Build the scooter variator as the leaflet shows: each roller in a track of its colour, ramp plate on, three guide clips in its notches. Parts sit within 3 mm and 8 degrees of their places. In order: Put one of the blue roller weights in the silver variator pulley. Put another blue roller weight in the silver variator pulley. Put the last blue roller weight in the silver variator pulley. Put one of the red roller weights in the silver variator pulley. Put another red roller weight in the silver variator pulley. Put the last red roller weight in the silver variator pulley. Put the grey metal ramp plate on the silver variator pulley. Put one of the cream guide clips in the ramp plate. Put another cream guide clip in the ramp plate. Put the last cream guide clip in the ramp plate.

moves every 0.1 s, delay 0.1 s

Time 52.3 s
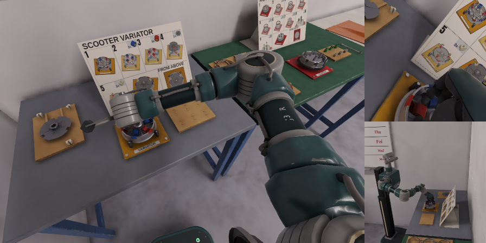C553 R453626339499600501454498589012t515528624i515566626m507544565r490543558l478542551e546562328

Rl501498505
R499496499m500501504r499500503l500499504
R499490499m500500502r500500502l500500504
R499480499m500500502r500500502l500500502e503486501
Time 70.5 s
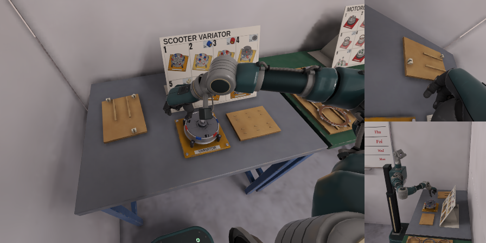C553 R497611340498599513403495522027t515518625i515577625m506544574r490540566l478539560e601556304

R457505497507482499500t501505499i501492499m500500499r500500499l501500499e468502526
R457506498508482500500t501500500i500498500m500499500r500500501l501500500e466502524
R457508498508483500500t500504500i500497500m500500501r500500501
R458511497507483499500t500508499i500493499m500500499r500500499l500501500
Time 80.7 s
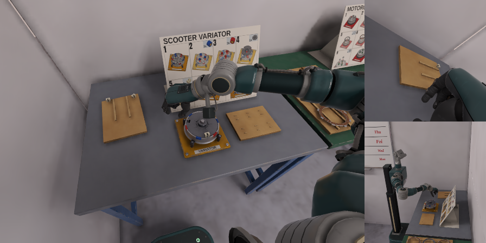C553 R493612344484598511404482521017t515524625i515569625m506543574r490540566l479539559e601556304

R458500522490516506500
R459502523490516506500
R459503523490517506500e463503523
R459504523490517506500e464506520
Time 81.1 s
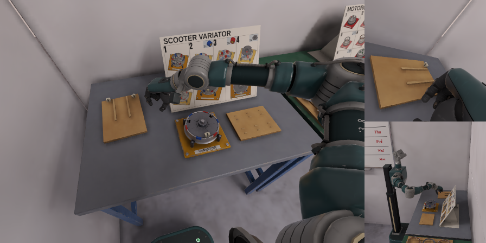C553 R476612353478597501413480545017t515524625i515569625m506543574r490540566l479539559e587558315

R459504523490517506500e463508518
R460506523490516505500
R460506523490516505500
R460507523490517506500
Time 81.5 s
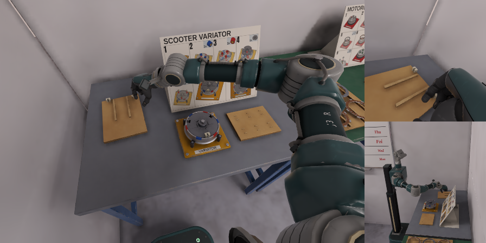C553 R460614363470595492427482566017t515524625i515569625m506543574r490540566l479539559e572561323

R460509522490517506500
R460509522490517506500
R459509523490517506500
R460509523490517506500e453509503
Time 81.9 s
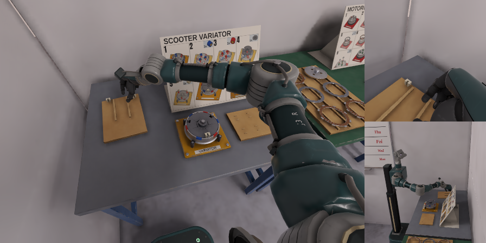C553 R443618372460590486446489583017t515524625i515569625m506543574r490540566l479539559e555566327

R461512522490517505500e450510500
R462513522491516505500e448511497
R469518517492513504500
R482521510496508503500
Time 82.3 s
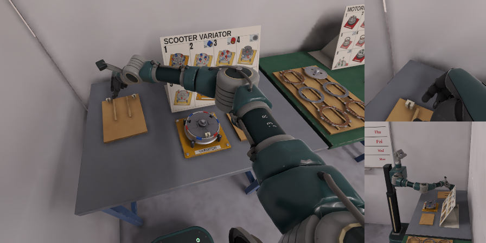C553 R427622381450585484466498594017t515524625i515569625m506543574r490540566l479539560e535571327

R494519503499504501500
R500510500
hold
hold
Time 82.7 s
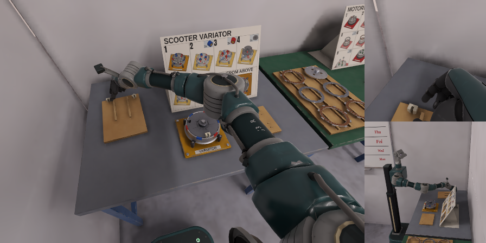C553 R424628383447584484471500596017t515524625i515569625m506543574r490540566l479539560e528575325

hold
R500500495500505500500t500505500i500498500
R500500491500511500500t500506500i500495500
R499500486500515500500
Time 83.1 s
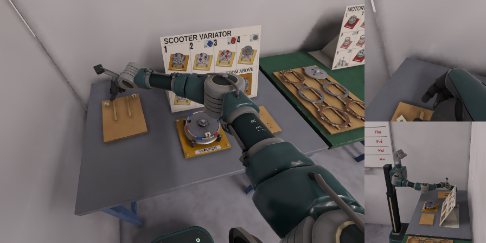C553 R425628382447584486475500597014t515527625i515568625m506543574r490540566l479539560e528575325

R498501486500517500500t500505499i500497499
R492506490500515500500t500509498i500493498m500500498r500501498l500500498
R486510495500510500500t500503500i500498500m499500500r500501500l500499500e479506495
R484513498500505500500t500502500i500499501m500500501r500500501l500500501
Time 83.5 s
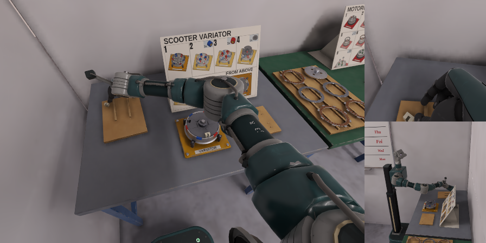C553 R423630379445584498496500600002t515535624i516561624m506543573r490540565l479539559e528576325

R489512499t500501501i500499501
R494509499i500496500
R497508499500500499500t499500500i500498499
Rt498505498i501493498m500500498r500500498l501500498
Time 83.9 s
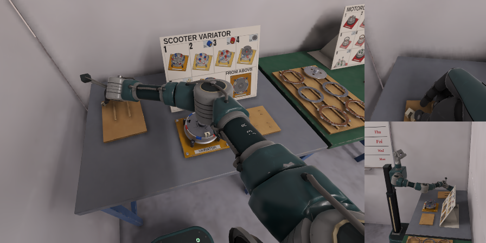C553 R419632380445583500499500600000t517537624i516559625m506543574r490540566l478539560e522578324

Rt499510497i502490497m500500497r500500497l501500497
Rt499511497i502490497m500500497r500500497
R498503499m500500497r500500497l501500497
Rt499499500i499501500m500500497r500500497
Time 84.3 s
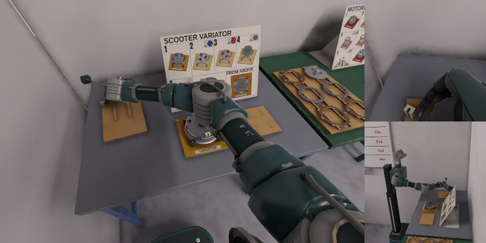C553 R419634379446584499499500600000t516542623i517553624m506543571r490540563l479539557e521578323

Rt499494502i499504502m500500502r500500502l500500502
Ri499504502m500500502r500500502l500499503
R501499499t499496501m500500502r500500502l500500502
R502498499m500500502r500500502l500500502
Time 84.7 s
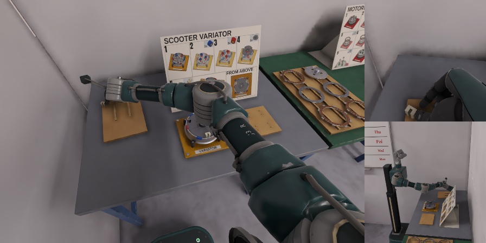C553 R419634379446584500499500600000t515537624i516557625m507543572r490540564l479539558e521578323

hold
hold
hold
R497499498
R495498497
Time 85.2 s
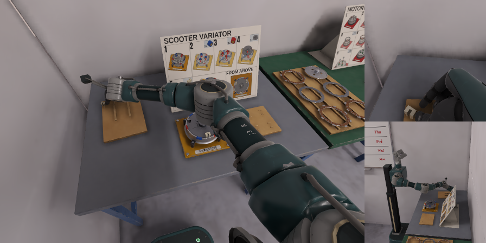C553 R419633379446584500499500600000t515536624i516558626m507543574r490540566l479539560e522578323

R494499496
R495500497
R497501498
hold
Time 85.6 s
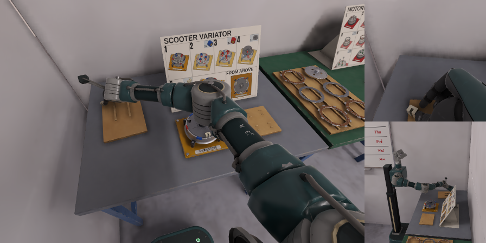C553 R418633378446584499499500600000t515536624i516558626m507543574r490540566l479539560e521578323

hold
hold
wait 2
R499501499
hold
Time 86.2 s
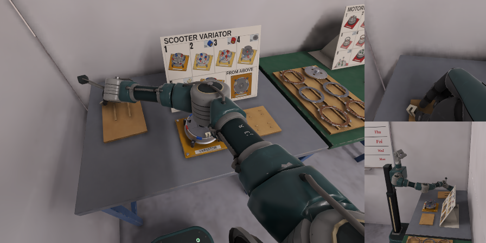C553 R417633378446584499499500600000t515536624i516558626m507543574r490540566l479539560e520578323

hold
R499500498
hold
hold
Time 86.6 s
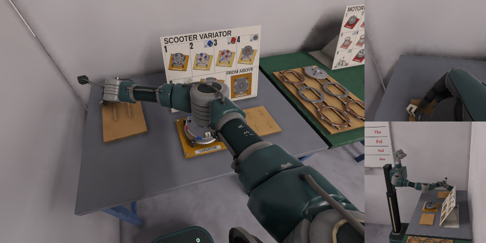C553 R417634378446584500499500600000t515536624i516558626m507543574r490540566l479539560e520578322

hold
hold
Rt500494500i499505500
Rt500493500i499507500
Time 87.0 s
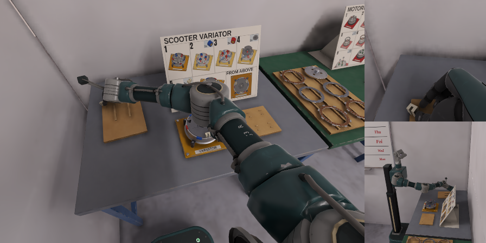C553 R417634378446584500499500600000t515536624i516558626m507543574r490540566l479539560e520579322

hold
hold
Ri500501500
hold
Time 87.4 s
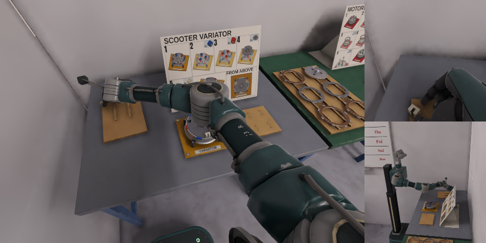C553 R417634378446584499499500600009t515530624i515564626m507543574r490540566l479539560e520579322

R500496499501499499500
R500489499502496498500
R500485499505493496500t500495500i500505500
R499486498507489493500
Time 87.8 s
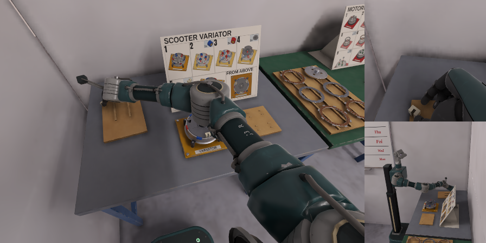C553 R417632378447585499497499600009t515529624i515564626m507543574r490540566l479539560e520577323

R498490497509486491500e497486503
R498492497509485491500e497485503
R499493497509485491500
R499494497509485491500
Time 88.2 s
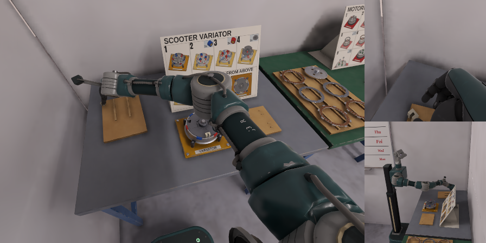C553 R417628378456590500479489597016t515525624i515569626m507543574r490540566l479539560e520572324

R499494498509485491500
R499495497509486491500
R499495497510486491500
R499495496510485491500
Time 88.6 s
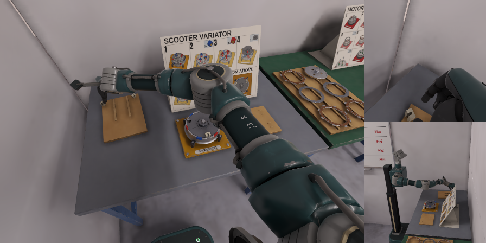C553 R417626378467594504458482589017t515525624i515569626m507543574r490540566l479539560e520568325

R499495497509485491500
R499496497509485491500
R499496497509486491500
R499496497509486492500e495490500
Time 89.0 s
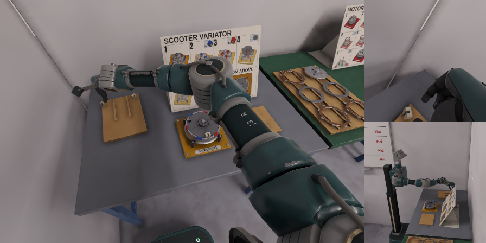C553 R417624377478597511437477575017t515525624i515569626m507543574r490540566l479539560e519564325

R499496497509485491500
R499496497509485491500
R499497496509486491500
R500496496509486491500
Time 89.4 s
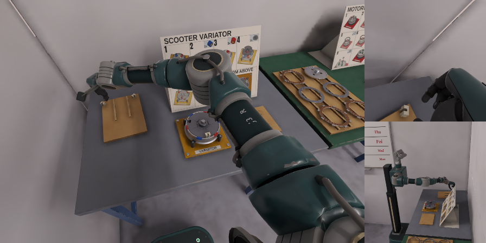C553 R417623377487597520421478557017t515525624i515569626m507543574r490540566l479539560e518560325

R500497496509485491500
R499497496509485491500
R499497496510485491500
R500497496510486491500
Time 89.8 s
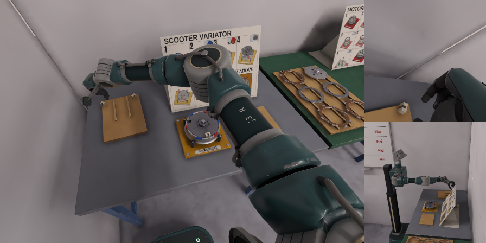C553 R417622376494595530409483537017t515525624i515569626m507543574r490540566l479539560e517558325

R501498496509486491500
R500498496509485491500e496496499
R500499497509485491500e495497499
R500501496509485491500
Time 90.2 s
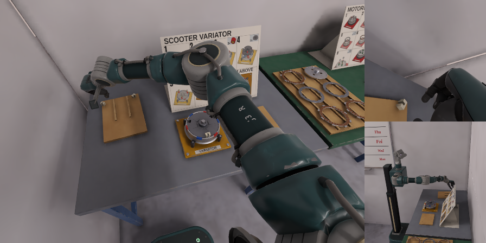C553 R417621376498591541402491515017t515525624i515569626m507543574r490540566l479539560e516556325

R500508496507489493500
R500515497504494496500
R500516499
R500509499
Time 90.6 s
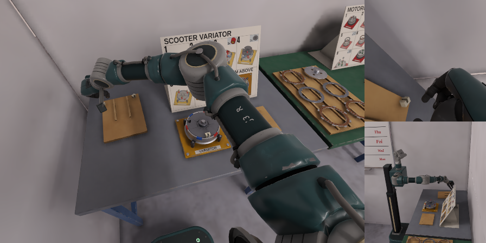C553 R417624375500587550400500499017t515525624i515569626m507543574r490540566l479539560e515557324

hold
hold
hold
hold
R498499498500506501500
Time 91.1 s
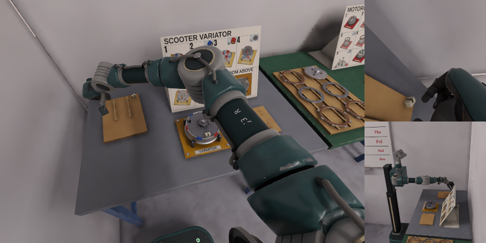C553 R417626375500587550400500499017t515525624i515569626m507543574r490540566l479539560e514558324

R495500496500512501500e491506497
R491500494500516500500e488512494
R491503495500518500500e483520493
R491509498501516500500e480522491
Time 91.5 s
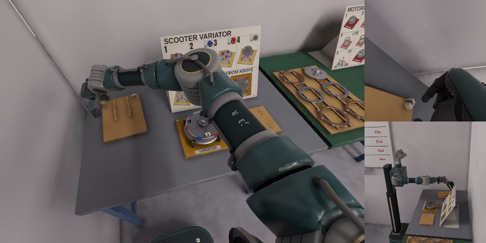C553 R416626375506587549401500512017t515525624i515569626m507543574r490540566l479539560e512560323

R492516500501513500500t500503500i499497500e483525488
R496518503500507500500t500505500i500495500e486525490
R499515505t500505500i500494500e493522492
R501509503t500504500i500494500
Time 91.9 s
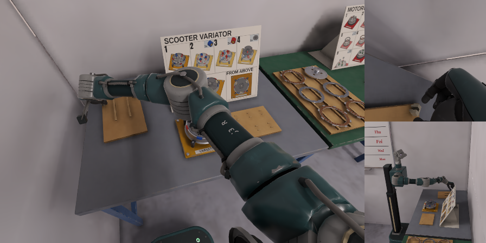C553 R414632375515587547405500530013t515527624i515566626m507543574r490540566l479539560e506569319

R501503500t500504500i500496500
Rt500502499i500496499
Rt501507498i502491497m500500499r500501499l500500498
Rt501512496i502487495m500500497r500500497
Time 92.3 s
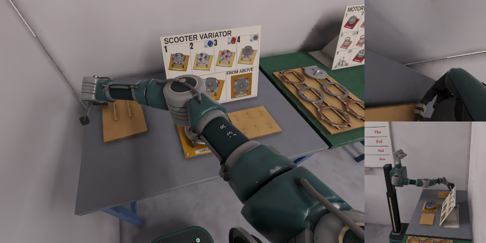C553 R414634376515587547405500530007t515531624i515562626m507543574r490540566l479539560e505572319

R500495499i502489496l501500497
R500489499t501513496i502488496m500500497r500500497e501503500
R500479499t501514496i502487496m500500497r500500497l501501497e504500501
R501472498t502514496m500500497
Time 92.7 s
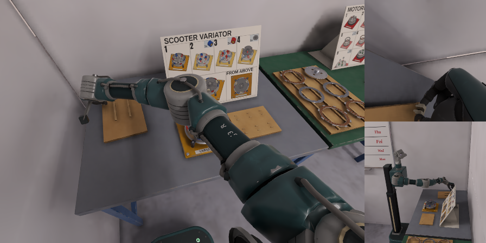C553 R414632376514587547405499530005t515532624i516560625m507544571r491540563l479539557e506572319

R501469499m500500497r500500497l500500498
R500476498t502512497i502487496m500500497l500500498
R500484499t501511497i502489496m500500497r499501497l500500498
Rt501509497i502490496m500500497l500501498
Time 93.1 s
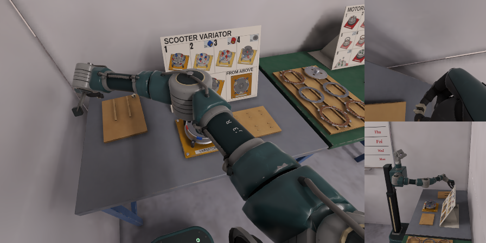C553 R414622376514587547405499530005t515532624i516560625m507544567r491540559l479540554e507568320

Rt501508498i501492497
Rm500501498r500501499l500501499
Rt501511497i501490497l500501499
Rt502512497i502489497r500501499
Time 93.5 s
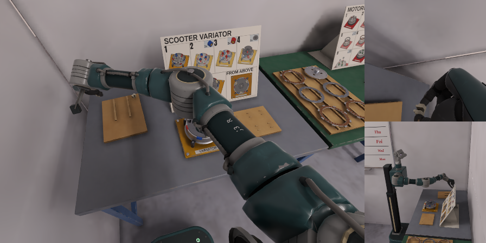C553 R414620376515587547405500530006t515531624i516560625m507544564r490541557l479541552e508567321

Rr500501499e498491500
Rr500502499e495481501
Rt501509497i501490496e495476500
Rt501508498i501491497e493479499
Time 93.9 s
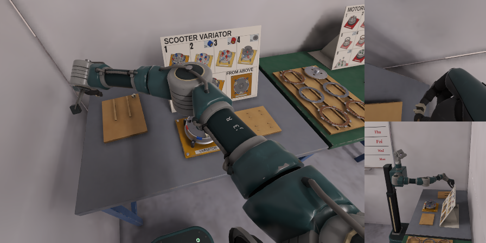C553 R414620376515587547405499530005t516532624i516560625m507545563r490542556l478541551e507563321

Rt501507498i501492498e493479498
Rt500509498
Ri502491497
Rt500507498i501492497
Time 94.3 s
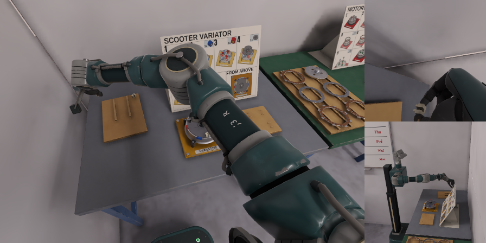C553 R414620376515587548405499530006t515532624i516561626m507545563r490543556l478541551e505555320

Rt501506499i501493498
Rt501506498r500500501
Rt502507498
Rm500500501
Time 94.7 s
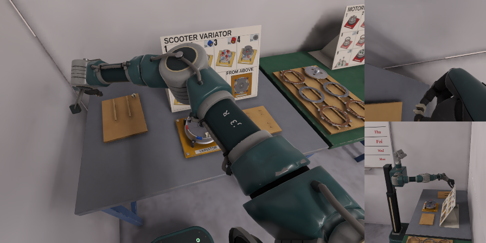C553 R414620376515587547405499530006t515532624i516560625m507545563r490543556l478541551e505555320

Rt501506499
R508498497500503500500
R517496493500508500500e507481503
R529493489500513500500t500506498i500494498r500499500l500500501e519485508
